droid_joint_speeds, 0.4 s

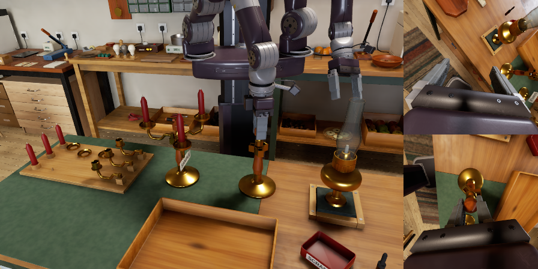R joints -25 47 4 89 0 40 109, 480 10 204, 1 0 -100, 99 10 1, 29. L joints 44 -13 53 133 -47 -29 -146, 301 314 235, 55 5 -83, 43 -87 24, 94. Torso joints 865. Base. Camera 1247 -93 633, -87 -8 -49, -6 100 -5

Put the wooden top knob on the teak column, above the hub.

[0.01, 0.00, 0.04, -0.04, 0.02, 0.01, 1.92, 1.00, 0.00, 0.00, 0.00, 0.00, 0.00, 0.00, 0.00, 0.00, 0.000, 0.000, 0.000, 0.000]
